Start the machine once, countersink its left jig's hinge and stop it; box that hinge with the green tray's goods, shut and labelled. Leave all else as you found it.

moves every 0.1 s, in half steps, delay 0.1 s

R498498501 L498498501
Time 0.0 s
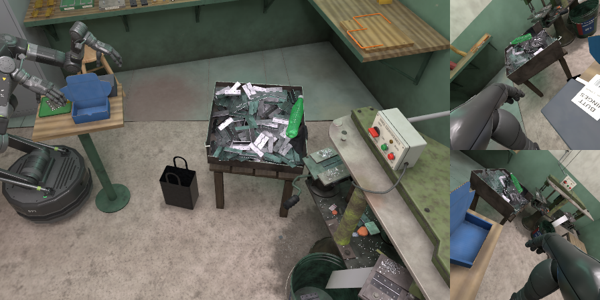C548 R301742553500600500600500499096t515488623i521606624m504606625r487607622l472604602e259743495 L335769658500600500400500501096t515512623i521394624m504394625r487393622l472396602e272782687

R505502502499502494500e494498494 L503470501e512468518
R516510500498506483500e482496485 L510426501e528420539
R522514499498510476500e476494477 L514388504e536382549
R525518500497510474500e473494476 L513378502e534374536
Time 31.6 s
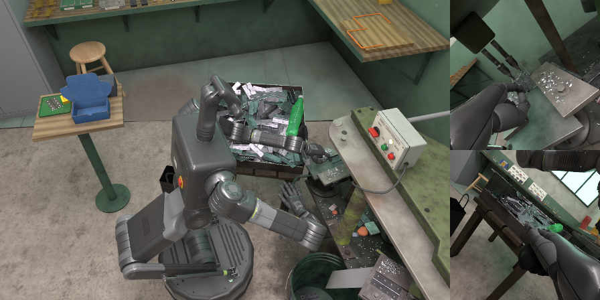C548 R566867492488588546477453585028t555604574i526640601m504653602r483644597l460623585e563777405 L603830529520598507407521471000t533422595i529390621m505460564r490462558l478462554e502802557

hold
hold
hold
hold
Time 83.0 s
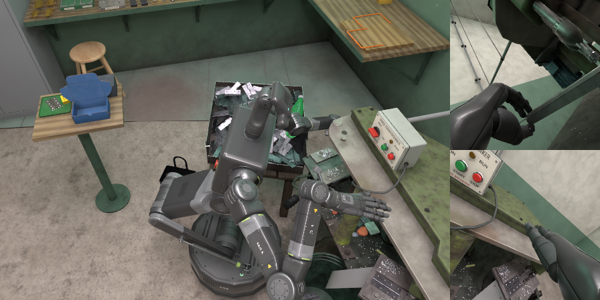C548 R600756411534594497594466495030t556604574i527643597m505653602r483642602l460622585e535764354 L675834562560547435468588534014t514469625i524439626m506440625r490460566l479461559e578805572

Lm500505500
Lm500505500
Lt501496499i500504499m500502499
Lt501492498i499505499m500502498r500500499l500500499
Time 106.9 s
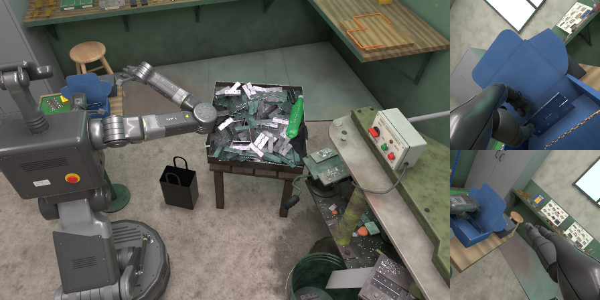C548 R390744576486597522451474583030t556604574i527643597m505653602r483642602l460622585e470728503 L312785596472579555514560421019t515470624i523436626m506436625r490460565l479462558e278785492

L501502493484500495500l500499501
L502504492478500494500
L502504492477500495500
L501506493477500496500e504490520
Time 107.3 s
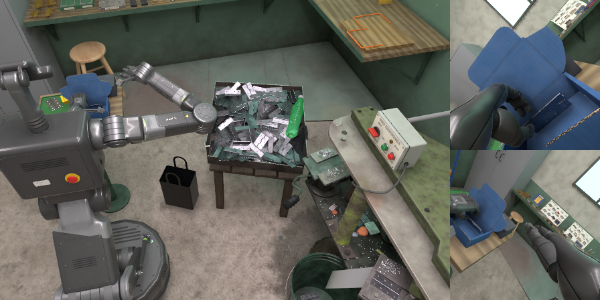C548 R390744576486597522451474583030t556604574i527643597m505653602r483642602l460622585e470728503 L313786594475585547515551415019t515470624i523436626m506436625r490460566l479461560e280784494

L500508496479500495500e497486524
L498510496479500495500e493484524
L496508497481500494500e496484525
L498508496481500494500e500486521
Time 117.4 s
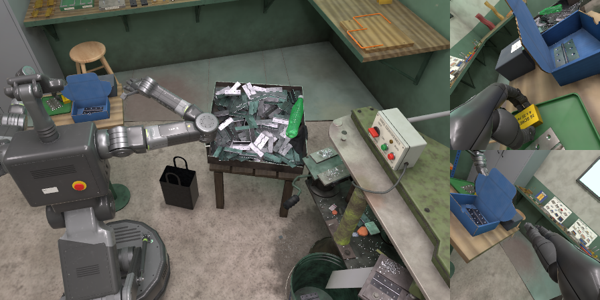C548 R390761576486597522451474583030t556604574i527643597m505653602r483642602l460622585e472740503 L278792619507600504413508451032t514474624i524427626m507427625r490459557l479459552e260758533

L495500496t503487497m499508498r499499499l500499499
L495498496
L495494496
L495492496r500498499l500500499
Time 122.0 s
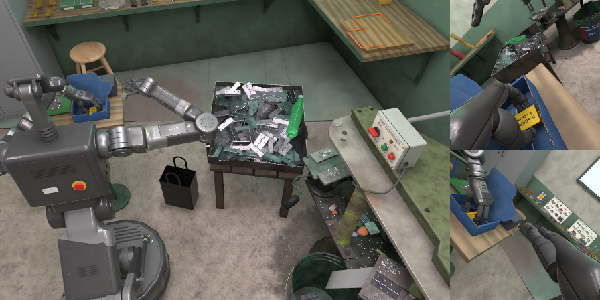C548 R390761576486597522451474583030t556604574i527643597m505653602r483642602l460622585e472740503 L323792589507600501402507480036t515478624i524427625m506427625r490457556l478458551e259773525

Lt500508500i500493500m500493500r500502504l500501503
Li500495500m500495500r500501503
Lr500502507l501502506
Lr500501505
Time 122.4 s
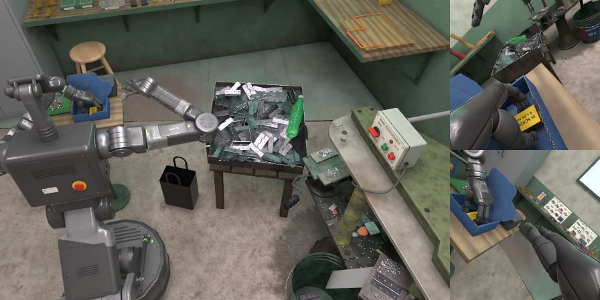C548 R390761576486597522451474583030t556604574i527643597m505653602r483642602l460622585e472740503 L322792589507600501402507480049t515485624i524421625m506421625r490459560l478460555e259773525

Lr500500504l500500503
L499496498r500500502l500500502
Lr500500502
hold
L496478497r500501501l501500501
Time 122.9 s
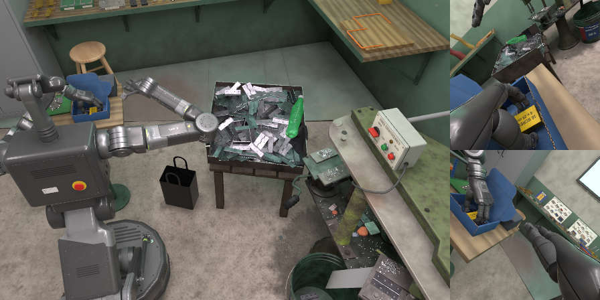C548 R390761576486597522451474583030t556604574i527643597m505653602r483642602l460622585e472740503 L323792589507600501402507480050t515486624i524421625m506421625r490459565l478461559e259773525

L494446494
L492416490
L491408489
L493424492e489456517
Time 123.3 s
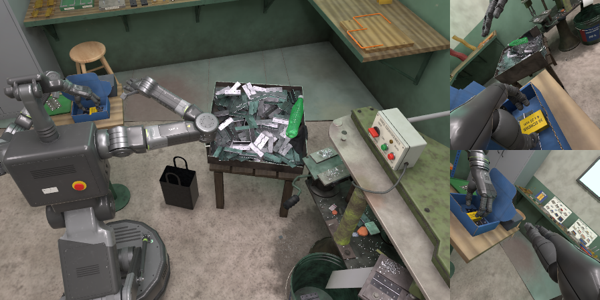C548 R390761576486597522451474583030t556604574i527643597m505653602r483642602l460622585e472740503 L322779588507600501402507480050t515486624i524421625m506421625r490460566l479461559e258768528

L497458495
hold
hold
hold
hold
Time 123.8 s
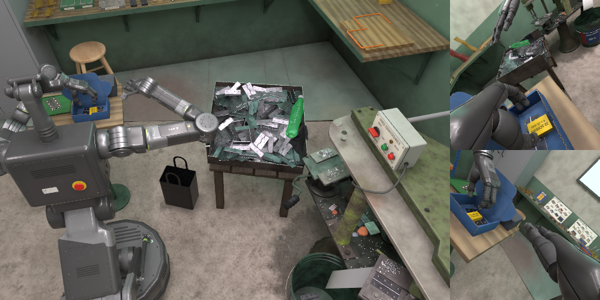C548 R390761576486597522451474583030t556604574i527643597m505653602r483642602l460622585e472740503 L321774588507600501402507480050t515486624i524421626m506421625r490460566l479461559e257764529

Lt500503501i499496501m500505499
Lt500511501i497487501m499517489
Lt500519500i495482500m499530471
Lt500521498i494482498m500528459
Lt500515497i494487497m501514467
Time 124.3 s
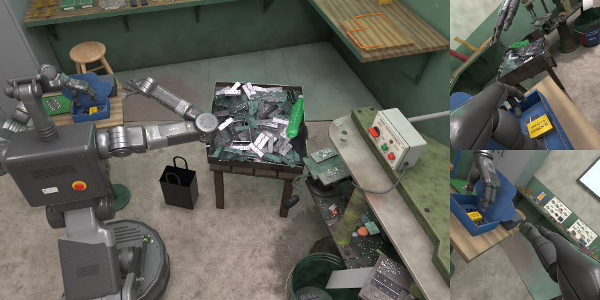C548 R390761576486597522451474583030t556604574i527643597m505653602r483642602l460622585e472740503 L321774588507600501402507480066t515508624i518399625m505455587r490460566l479461559e257764529

Lm501505481
Lm501501492
Lt500501500
hold
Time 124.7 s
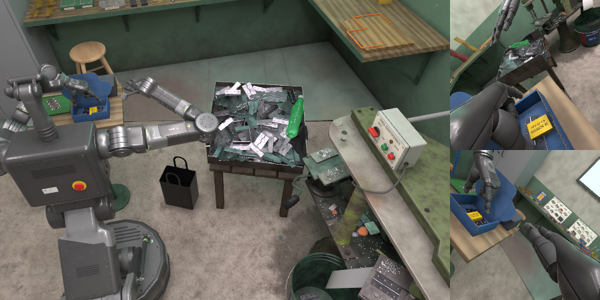C548 R390761576486597522451474583030t556604574i527643597m505653602r483642602l460622585e472740503 L321774588507600501402507481072t515512623i515395624m506456575r490460566l479461559e257764529

hold
L455496481500494500500t500492502i500508502
L413494466498486501500t500488502i500514502
L381492458498482501500t500488501i500516497
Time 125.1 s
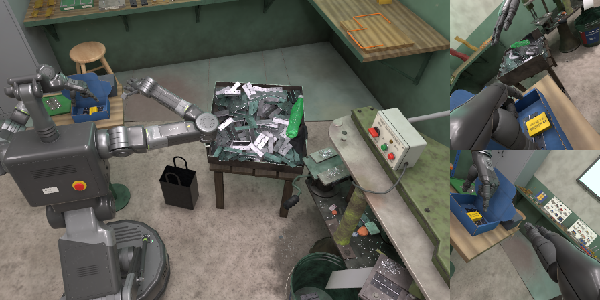C548 R390761576486597522451474583030t556604574i527643597m505653602r483642602l460622585e472740503 L314774585506600501403506476060t515505625i515403626m507456575r490460566l479461559e251766526

L383492462498482501500t500491498i500511493
L385496479499478503500t500491493i500510486
L389498497497474504500t500489486i501511486
L388502521497470504500t501490485i502510491
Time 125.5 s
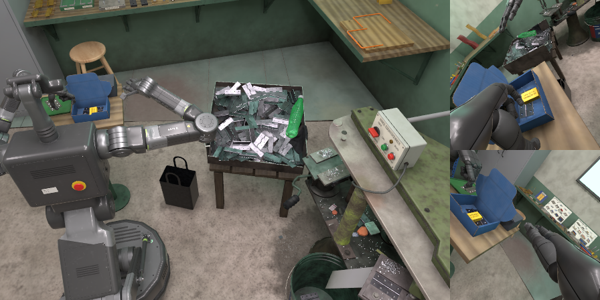C548 R389761576486597522451474583030t556604574i527643597m505653602r483642602l460622585e472740503 L289773582505600501408505460033t515488614i516423609m507456575r490460566l479461559e237767516

L391506539497468504500t501490489i501509496
L404514558499470503500t501488495i501506499
L416520571499474503500t501490498i501505500
L435532581499482503500t501491499i501505500
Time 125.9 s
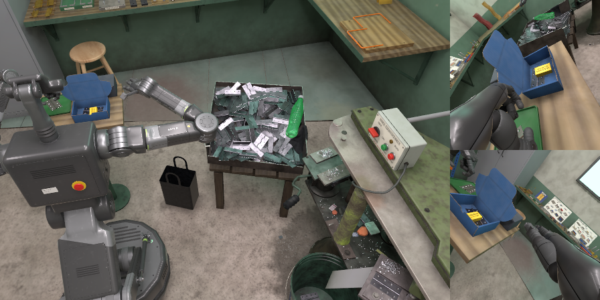C548 R389761576487597522451474583030t556604574i527643597m505653602r483642602l460622585e472740503 L273776592503600501417503445018t517476607i517431608m507456575r490460566l479461559e233764515

L448540592499486503500t500499500i500501500
L455544600501488502500t499503499i500503499m500500498r500500499l500500499
L459540596502490504500t500501500i500502500m499500500r500500501l500500501
L473526563502494504500t501497500r500500501
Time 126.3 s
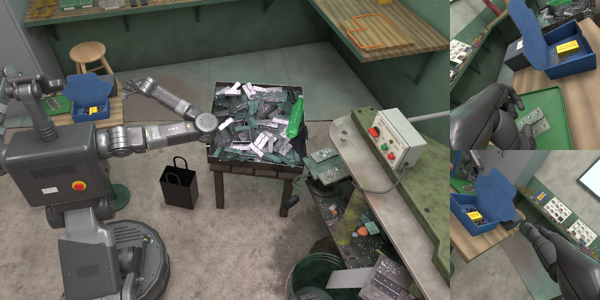C548 R389761576487597522451474583030t556604574i527643597m505653602r483642602l460622585e472740503 L263784610503600500422502438015t516476606i517434607m506456573r490460566l479461559e242757524

L489510526m500500501
Lt500499499i500502499l500500499
L501498497503500501500t500497498i501505498m500500498r500500498l500500498
L499498498t500501500i500501500m500499500r500500499l500500499
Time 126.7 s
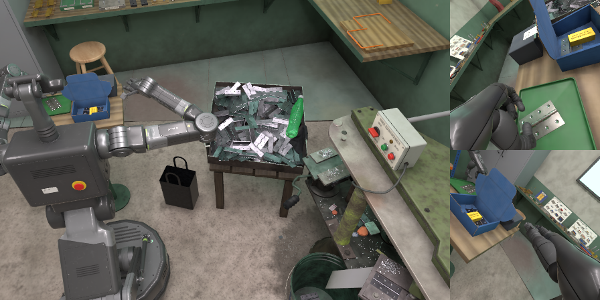C548 R389761576486597522451474583030t556604574i527643597m505653602r483642602l460622585e472740503 L262785614501600500422501437010t517472605i518437607m506457574r490460566l479461559e244755526

L499512498t500497500i500502500m500500499
L500536500t500500501i499497501m500500501r500500501l500500501
L502554499
L501552497
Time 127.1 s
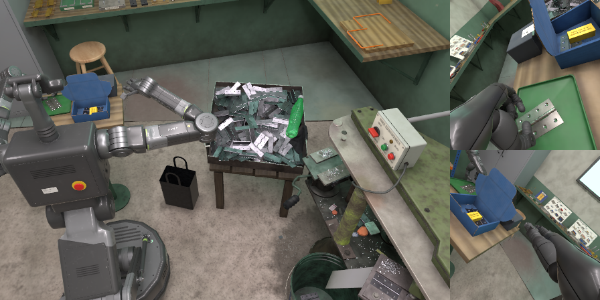C548 R389761576487597522451474583030t556604574i527643597m505653602r483642602l460622585e472740503 L262792614501600500422501437010t517471606i518435607m506456574r490460566l478461559e245757526

L499538498
L499528498
L499520498
hold
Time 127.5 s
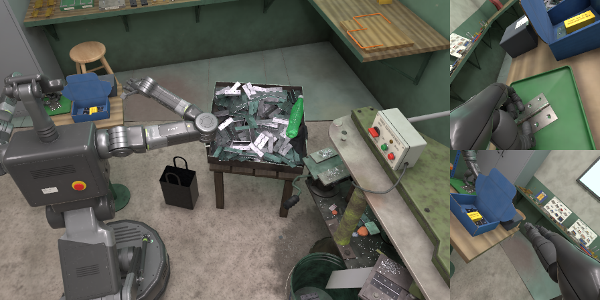C548 R389761576486597522451474583030t556604574i527643597m505653602r483642602l460622585e472740503 L262798614502600501422502437010t517471606i518435607m506456574r490460566l478461560e246760525

L498504496
hold
Li500500501
Lt500498501i500502501
Lt500496501i500504501
Lt500496500i500504500
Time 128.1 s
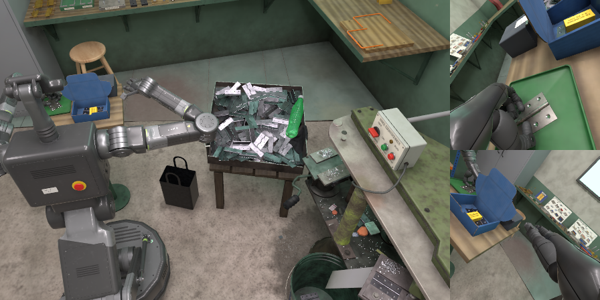C548 R390761576486597522451474583030t556604574i527643597m505653602r483642602l460622585e472740503 L262798614502600501422502437007t517468606i518437608m506456574r490460566l478461560e246760525

Lt500497500i500505500
Li500505500
Lt500498501
Lt500498501i500504501
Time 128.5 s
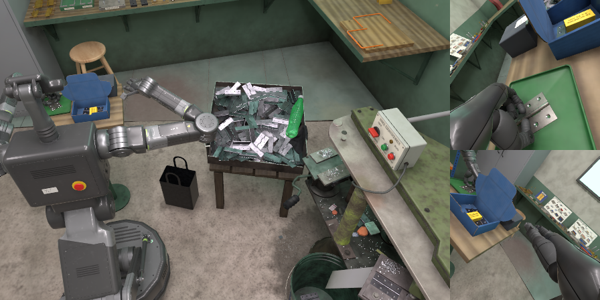C548 R390761576486597522451474583030t556604574i527643597m505653602r483642602l460622585e472740503 L262798614502600501422502437001t517466606i518442607m506456574r490460566l478461560e246760525

Lt500497501i500504501
Lt500497500i500504500
Lt500497500i500505500
Lt500500499i500501499
Lt501497498i501504498m500500498r500499498l501500498
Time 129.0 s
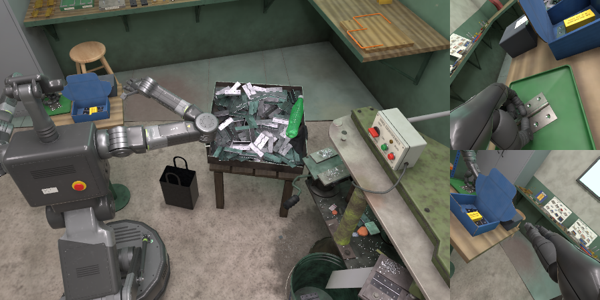C548 R390761576486597522451474583030t556604574i527643597m505653602r483642602l460622585e472740503 L262798614502600501422502437000t517464606i519446607m506457574r490460566l478461560e246760525

L498506496t501494496i501506496m500500497r500500497
Lt501493496i501507496m500500497r500500497l501500497
Lt501492496m500500497r500500497
Lm500500497r500500497l501500498
Lm500500497r500500497l500500498
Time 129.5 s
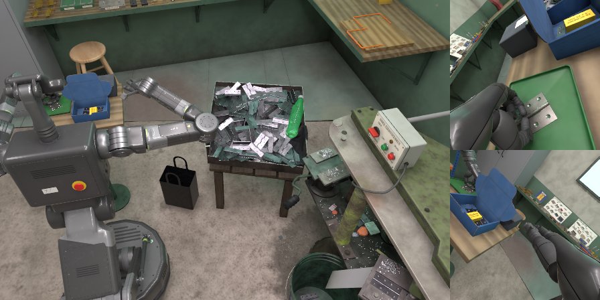C548 R390761576486597522451474583030t556604574i527643597m505653602r483642602l460622585e472740503 L262798614502600501422502437000t517464606i519446607m506456569r490460562l479461556e246760525

Lm500500497r500500497l500500498
hold
Lm500500497r500499497l500499498
hold
hold
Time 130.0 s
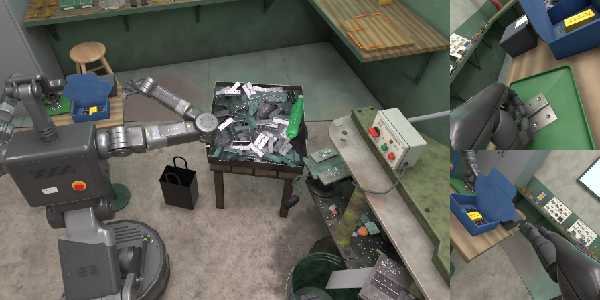C548 R390761576486597522451474583030t556604574i527643597m505653602r483642602l460622585e472740503 L262798614502600501422502437000t517464606i519446607m506456565r490460558l479460553e246760525

L498498496500500500500m500499498r499499499l500499498
L498496496
L498490496
L498482496i501508496r500498499l500499500
L499474498
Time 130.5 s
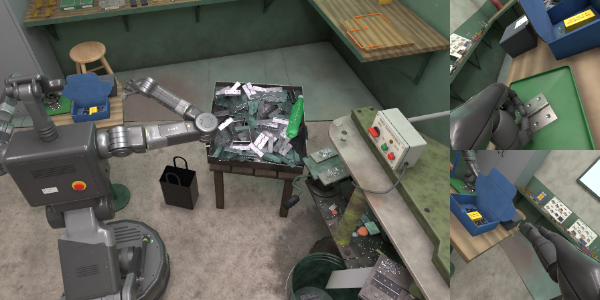C548 R389761576487597522451474583030t556604574i527643597m505653602r483642602l460622585e472740503 L262797614502600501422502437000t517464606i519446607m506455563r490458557l478459551e245760525

L499474498
L499474498
L499478498
L499484498
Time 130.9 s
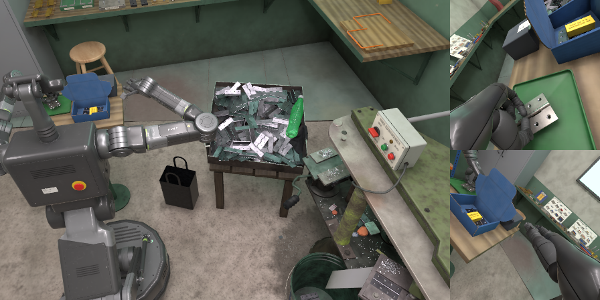C548 R389761576486597522451474583030t556604574i527643597m505653602r483642602l460622585e472740503 L262793614502600501422502437000t517464606i519446608m506455563r490457556l478458551e245758525

hold
hold
hold
L506490478500490500500
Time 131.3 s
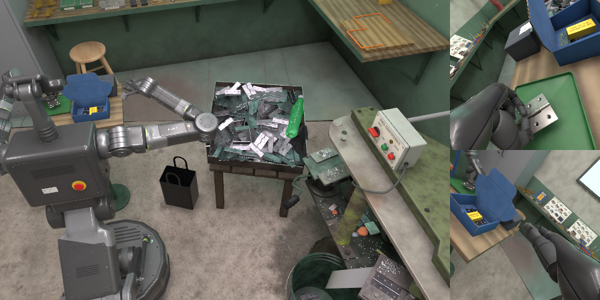C548 R389761576486597522451474583030t556604574i527643597m505653602r483642602l460622585e472740503 L262792614502600501422502437000t517464606i519446608m506455563r490457556l478458551e245758526

L513482461500480500500
L516478446500474500500
L518476446500474500500
L518478446500476500500
